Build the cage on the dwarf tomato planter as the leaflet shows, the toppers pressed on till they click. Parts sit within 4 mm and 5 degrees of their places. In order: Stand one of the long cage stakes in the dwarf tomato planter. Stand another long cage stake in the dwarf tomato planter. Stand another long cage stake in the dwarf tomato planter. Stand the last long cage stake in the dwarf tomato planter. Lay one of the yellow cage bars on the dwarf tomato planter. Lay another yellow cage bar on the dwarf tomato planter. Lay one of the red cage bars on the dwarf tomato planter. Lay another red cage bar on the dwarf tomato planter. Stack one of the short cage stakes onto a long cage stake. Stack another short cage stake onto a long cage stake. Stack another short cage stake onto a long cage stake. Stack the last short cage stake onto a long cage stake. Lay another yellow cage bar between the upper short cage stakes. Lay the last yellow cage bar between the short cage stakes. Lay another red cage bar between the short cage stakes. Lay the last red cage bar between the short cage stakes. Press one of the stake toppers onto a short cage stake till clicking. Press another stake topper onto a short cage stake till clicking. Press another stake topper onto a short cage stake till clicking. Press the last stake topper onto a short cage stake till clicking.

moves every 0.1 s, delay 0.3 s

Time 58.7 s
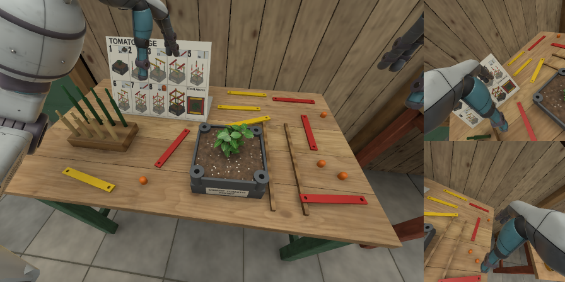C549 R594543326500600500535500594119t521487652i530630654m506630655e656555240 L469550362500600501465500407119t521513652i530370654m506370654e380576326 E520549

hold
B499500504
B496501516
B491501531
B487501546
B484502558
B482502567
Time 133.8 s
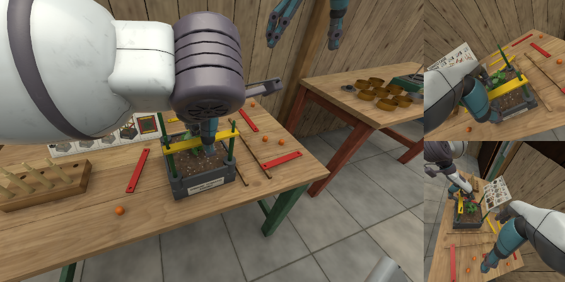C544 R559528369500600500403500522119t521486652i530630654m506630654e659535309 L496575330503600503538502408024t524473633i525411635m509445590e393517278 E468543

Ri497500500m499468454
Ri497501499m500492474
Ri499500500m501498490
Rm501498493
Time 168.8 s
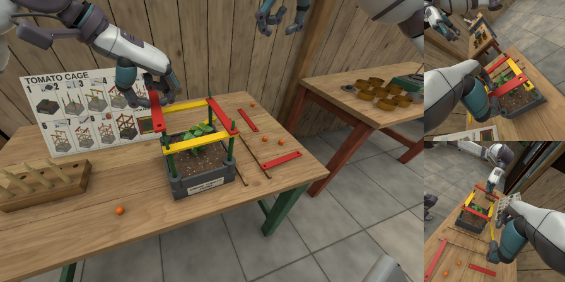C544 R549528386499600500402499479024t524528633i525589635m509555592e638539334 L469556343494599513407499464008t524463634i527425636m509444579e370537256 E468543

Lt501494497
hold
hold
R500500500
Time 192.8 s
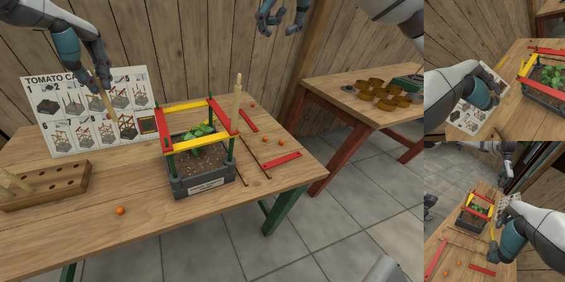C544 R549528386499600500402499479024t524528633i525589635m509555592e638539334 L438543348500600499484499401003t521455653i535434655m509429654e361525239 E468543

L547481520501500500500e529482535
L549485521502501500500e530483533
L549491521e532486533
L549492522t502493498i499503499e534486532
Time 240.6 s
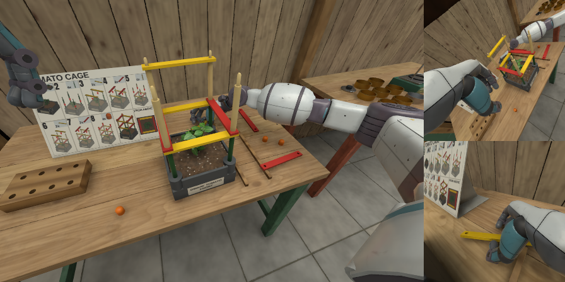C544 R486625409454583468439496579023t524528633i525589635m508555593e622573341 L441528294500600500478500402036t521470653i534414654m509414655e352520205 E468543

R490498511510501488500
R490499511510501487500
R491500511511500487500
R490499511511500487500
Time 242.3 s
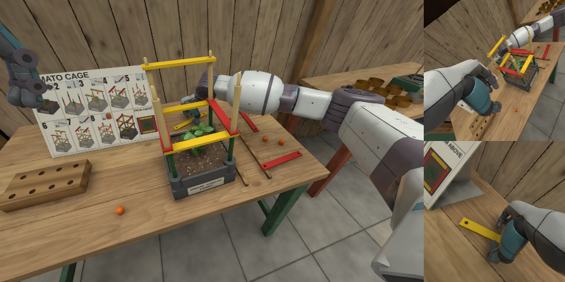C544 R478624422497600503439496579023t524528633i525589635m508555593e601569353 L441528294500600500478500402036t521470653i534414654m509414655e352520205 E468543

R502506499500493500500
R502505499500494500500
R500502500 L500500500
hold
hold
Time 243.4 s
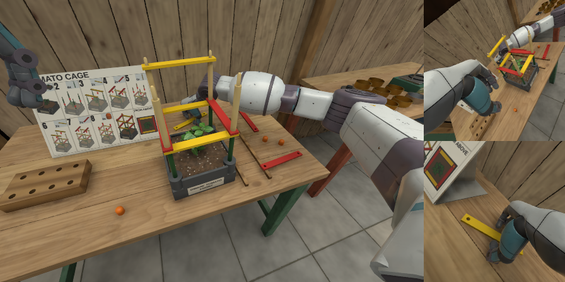C544 R478626422497600502433496574023t524528633i525589635m508555593e601569353 L441528294500600500478500402036t521470653i534414654m509414655e352520205 E468543

Ri500496500
Rt500502500i500496500
Rt500503500i501496500
Rt500504500i501496500
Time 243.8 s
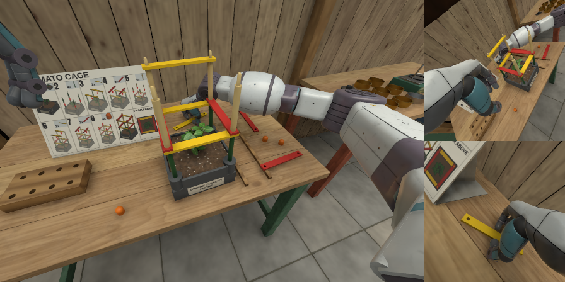C544 R478626422497600502433496574016t524533633i526583635m508555593e601569353 L441528294500600500478500402036t521470653i534414654m509414655e352520205 E468543

Ri501496500
Rt500501501i500496501
Rt500502499i500498499m500500499
Rt501506497i501495497m500499496
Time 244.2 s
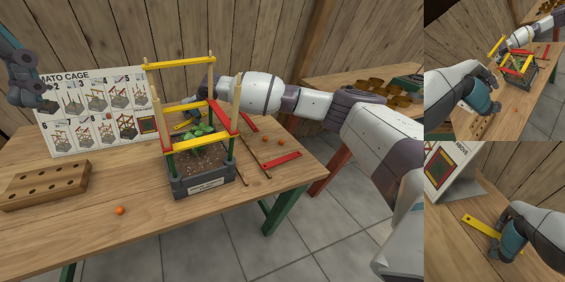C544 R478626422497600503433496574011t524535633i526578635m508555593e601569353 L441528294500600500478500402036t521470653i534414654m509414655e352520205 E468543

Rt501509496i501492495
Rm500500496
Rt501510497i502490496m500500496
R500500500m500500496
R500497500i502490496m500500496
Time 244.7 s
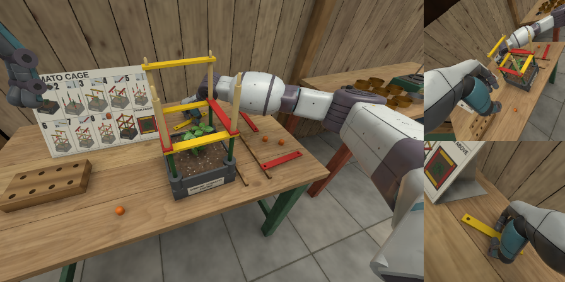C544 R478626422497600503433496574008t524537632i527576634m508554589e601569353 L441528294500600500478500402036t521470653i534414654m509414655e352520205 E468543

R500493500m501500496
R500484500
R500478500m500500496
R500477500
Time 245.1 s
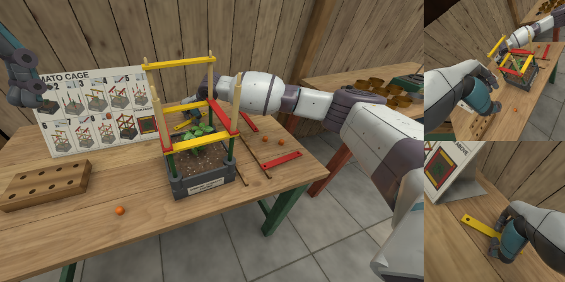C544 R478626422497600502433496574008t524537633i527576635m508554585e601569353 L441528294500600500478500402036t521470653i534414654m509414655e352520205 E468543

R500481500
R500489501m500502499
R500496501
hold
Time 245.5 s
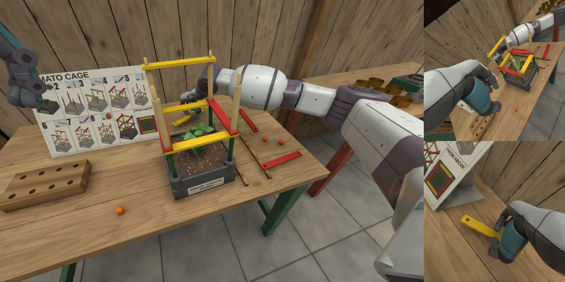C544 R478618422497600503433496574008t524537633i527576635m509554580e602567353 L441528294500600500478500402036t521470653i534414654m509414655e352520205 E468543

hold
hold
R500487499e501492501
R501472497e502487502
R501457495500501500500e503484502
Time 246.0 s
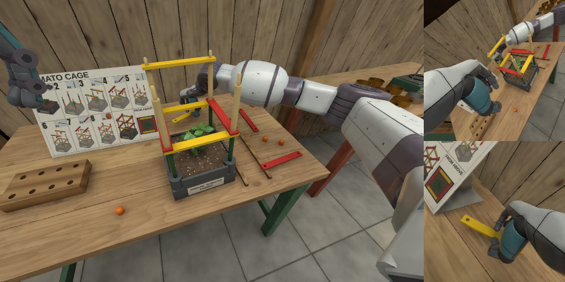C544 R478615422497600503433496574009t524537633i527576635m509556579e602566353 L441528294500600500478500402036t521470653i534414654m509414655e352520205 E468543

R501450494e501482503
R501445494499501500500e500480503
R501446493499501500500e497481504
R501445492500501500500e499481503
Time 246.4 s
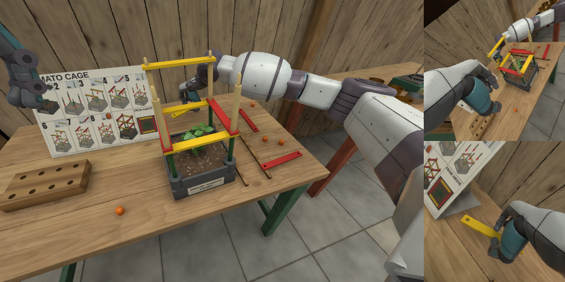C544 R479605421497600503433496575009t524537633i527576635m509556579e603561354 L441528294500600500478500402036t521470653i534414654m509414655e352521205 E468543

R502446490500501499500e498480503
R504448483499502499500e499480502
R504450477499503500500e501482501
R506452473500504500500e503482500
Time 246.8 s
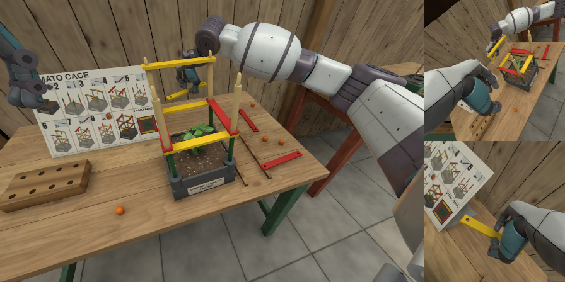C544 R479581418496600503435496575009t524537633i527576635m509556579e603553355 L441528294500600500478500402036t521470653i534414654m509414655e352521205 E468543

R506453472500504500500e502481500
R506453471499504499500
R506454470499504499500
R507458466499504500500
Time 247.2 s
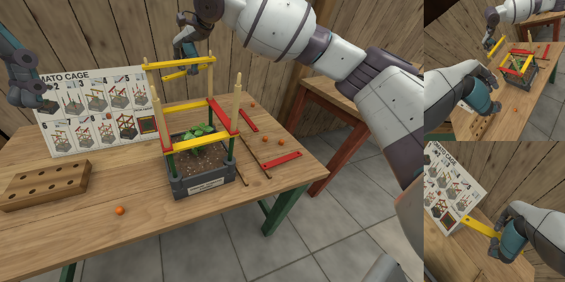C544 R481559408497600503438496578009t524537633i527576635m509556579e603545355 L441528294500600500478500402036t521470653i534414654m509414655e352520205 E468543

R508463461499504500500
R510470456499505499500e503482498
R511476452499506499500e502483498
R511482449499507499500e502485498
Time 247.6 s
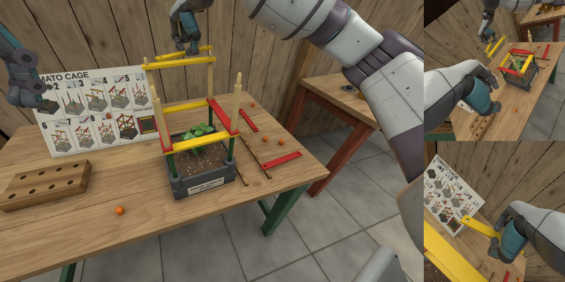C544 R484540395496600503443496582009t524537633i527576635m509556579e604538355 L441528294500600500478500402036t521470653i534414654m509414655e352520205 E468543

R511487448499507500500e501487498
R511491447498506500500e499489499
R512494447498506499500e501483497
R511495447499507499500e506469493
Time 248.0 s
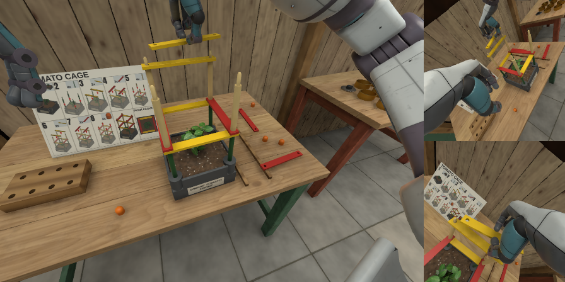C544 R488530377497600503449496586009t524537633i527576635m509556579e605531354 L441528294500600500478500402036t521470653i534414654m509414655e352520205 E468543

R511495446499507499500e507463491
R512498445498506499500e499471494
R511499450498506500500e499473494
R507509466498504500500e501481494
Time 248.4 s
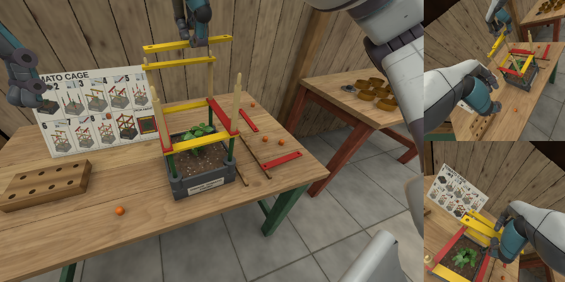C544 R494526352497600503459496591009t524537633i527576635m509556579e607523352 L441528294500600500478500402036t521470653i534414654m509414655e352520205 E468543

R503517482498502499500
R501514493
hold
hold
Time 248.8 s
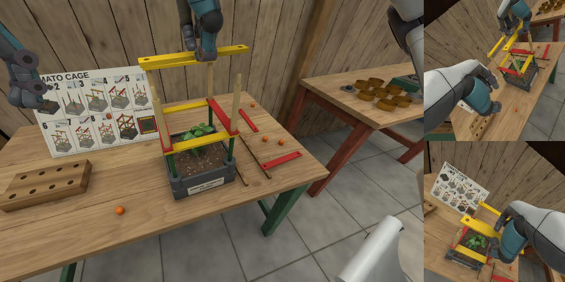C543 R498527332497600503467496594009t524537633i527576635m509556579e608512350 L441528294500600500478500402036t521470653i534414654m509414655e352521206 E468543

hold
hold
hold
hold
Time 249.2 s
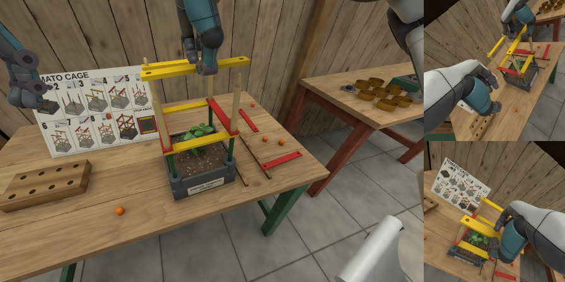C544 R498531330498600501467498594009t524537633i527576635m509556579e608512350 L441528294500600500478500402036t521470653i534414654m509414655e352521205 E468543

R500506501499501501500
R500511500499501502500
R500512500
R500509500
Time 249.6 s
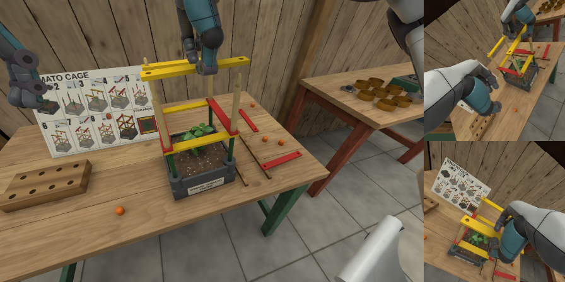C544 R498531330498600501467498594009t524537633i527576635m509556579e608512350 L441528294500600500478500402036t521470653i534414654m509414655e352521205 E468543

R500508500
R500507500
R500504500
hold
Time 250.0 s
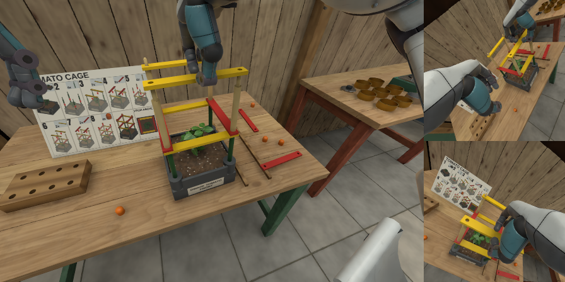C544 R498535330496600500468499595009t524537633i527576635m509556579e609515350 L441528294500600500478500402036t521470653i534414654m509414655e351521205 E468543

hold
R500500500
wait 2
R500505500
R500510500t501508497i500493497
R500511500t500503499i500498499
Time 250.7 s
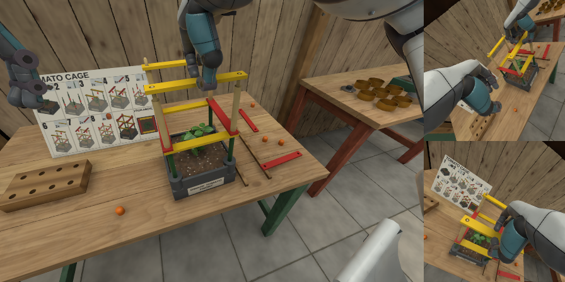C544 R498537330496600500468499595009t524537633i527576635m509556579e610516350 L441528294500600500478500402036t521470653i534414654m509414655e352521205 E468543

R500509500t500499500i501500500
Ri501501500
Rt500499500i500501500
Rt500499500
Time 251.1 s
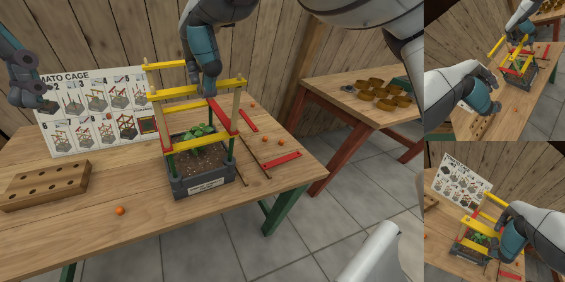C544 R498541330496600500468499595009t524537633i527576635m509556579e610518350 L441528294500600500478500402036t521470653i534414654m509414655e352521205 E468543

Rt500496500i499503500
Rt500492500i499509500m500499504
Rt500491500i498512500m500498508
Rt500495500i499508500m500498509
Rt500499500m500499508
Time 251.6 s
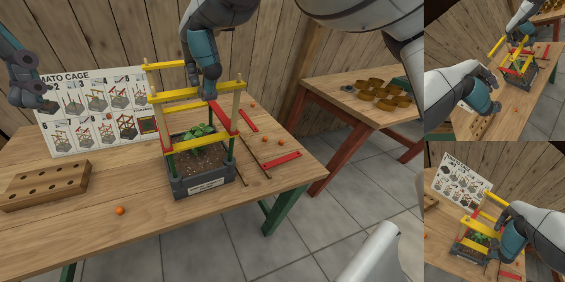C544 R498542330496600500468499595012t524534633i527578635m509556579e610518350 L441528294500600500478500402036t521470653i534414654m509414655e352521205 E468543

R500498500t500501500m500500506
R501487501e502493498
R502476505t500501500e503490497
R508474521m500500501e512498494
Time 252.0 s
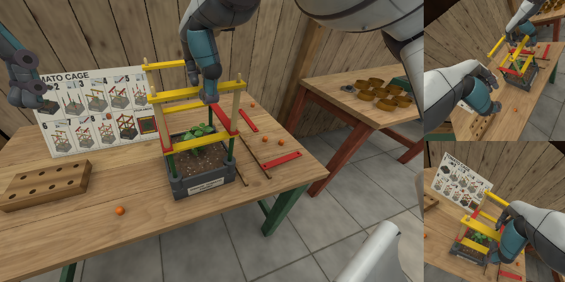C544 R498542330496600500468499595024t524526633i525589636m509554589e610518350 L441528294500600500478500402036t521470653i534414654m509414655e352521205 E468543

R514480537499499500500e526507489
R520491548499498501500
R523499552
R526505551501499501500
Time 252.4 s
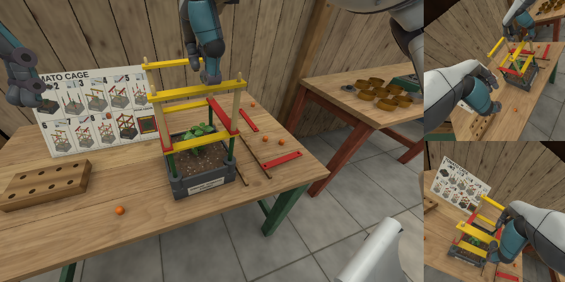C544 R500533334496600500468499595023t524527633i525589636m509554592e613516349 L441528294500600500478500402036t521470653i534414654m509414655e352520205 E468543

R528511546501499501500
R530522538501498501500
R532532531
R531541523501499501500
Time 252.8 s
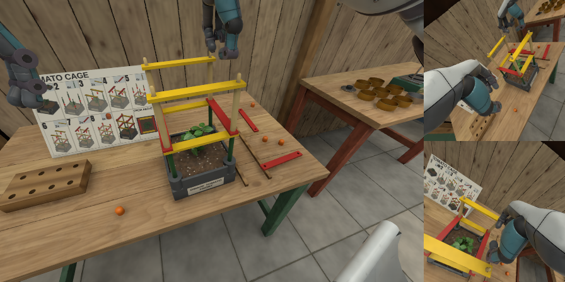C544 R509532355495600498465500594023t524528633i525589636m509554593e626523342 L441528294500600500478500402036t521470653i534414654m509414655e352520205 E468543

R529545517501499501500
R529547512501498501500
R530548508
R531548504500499501500
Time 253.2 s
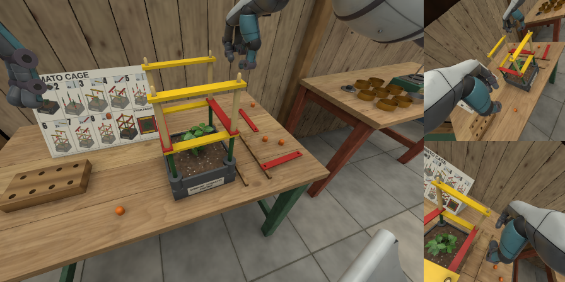C544 R522544369494600499463499593023t524528633i525589636m509554593e641533331 L441528294500600500478500402036t521470653i534414654m509414655e352521205 E468543

R531547500500499501500
R532547496500499501500e529506457
R533546492500498501500e527506455
R533544489
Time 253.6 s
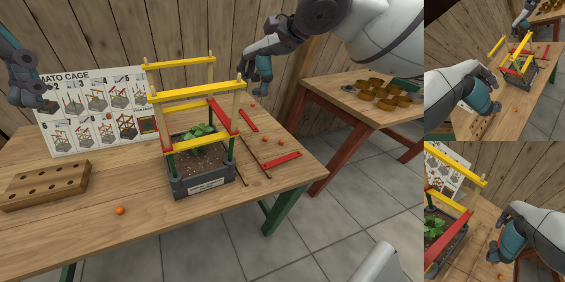C544 R535564373493600499461498592023t524528633i525589636m509554593e655538315 L441528294500600500478500402036t521470653i534414654m509414655e352521205 E468543

R533543486500499501500
R533543482500499501500
R533541481500499501500e518497452
R533540479e515500453
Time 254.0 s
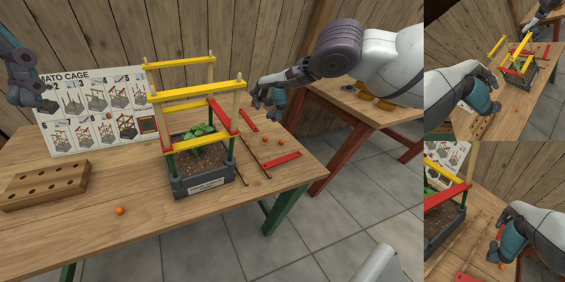C544 R548584370492600499460498591023t524528633i525589636m509554593e667540296 L441528294500600500478500402036t521470653i534414654m509414655e352520205 E468543

R531537478500499501500
R525530481
R518521486500499500500
R509512493
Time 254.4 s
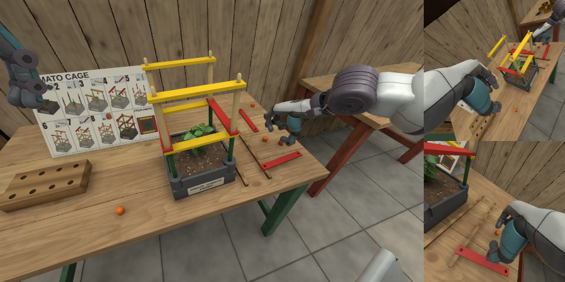C544 R561600363492600499458497591023t524528633i525589636m509554593e674539276 L441528294500600500478500402036t521470653i534414654m509414655e352521205 E468543

R503504498
hold
hold
hold
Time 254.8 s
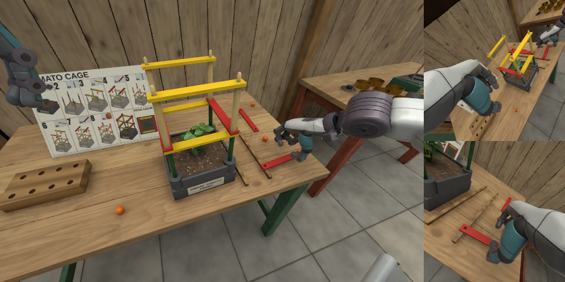C544 R570612356491600499457497590023t524528633i525589636m509554593e676536264 L441528294500600500478500402036t521470653i534414654m509414655e352520205 E468543

R500511501
R499522502499500500500e499504509
R499527501e499506509
R500525501e499506507
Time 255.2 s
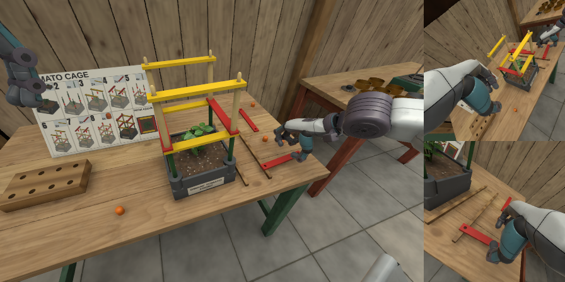C544 R571612356491600499457497590023t524528633i525589636m509554593e676536264 L441528294500600500478500402036t521470653i534414654m509414655e352520205 E468543

R500520500e499504506
R500512500e499502504
R500506499e500501501
Re500500500
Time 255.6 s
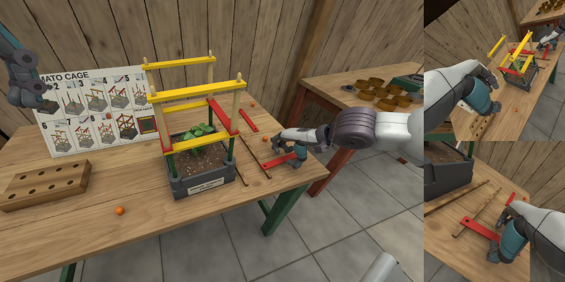C544 R570623357491600498457498590023t524528633i525589636m509554593e676538268 L441528294500600500478500402036t521470653i534414654m509414655e352521205 E468543

hold
hold
Rt500503500i500496500
Rt500505500i500495500
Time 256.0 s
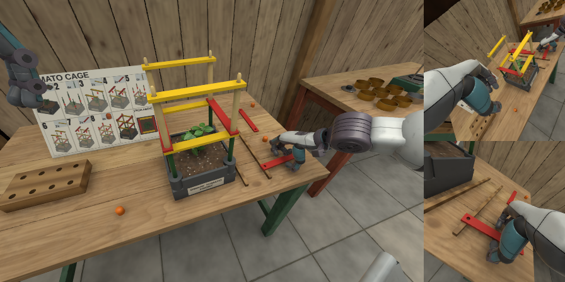C544 R570626357491600498457498590023t524528633i525589636m509554593e676539269 L441528294500600500478500402036t521470653i534414654m509414655e352520205 E468543

Ri500495500
Rt500503500i501495500
Ri501495500
Rt500502500i501495500
Rt500503500i500495500
